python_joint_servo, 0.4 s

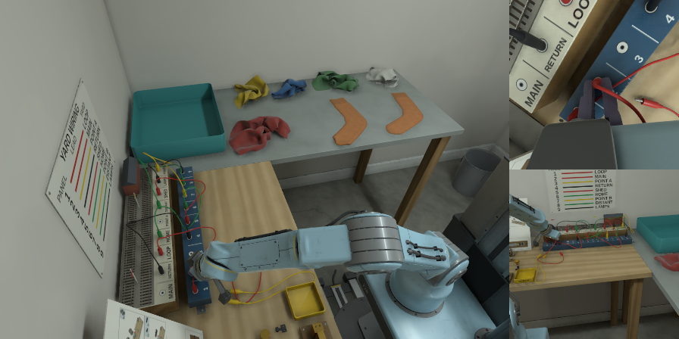R joints -18 44 -35 92 -2 24 31, 698 -120 52, 43 -40 -81, -68 -73 0, 10. Torso joints 452. Base. Camera 624 348 865, -14 -71 -69, -98 20 0
arm.servo_j([-0.308, 0.772, -0.615, 1.598, -0.032, 0.421, 0.533])
arm.gripper.move(0.010)
torso.move(0.452)
base.move(0.000, 0.000, 0.000)

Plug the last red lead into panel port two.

arm.servo_j([-0.303, 0.774, -0.608, 1.593, -0.033, 0.431, 0.527])
arm.gripper.move(0.025)
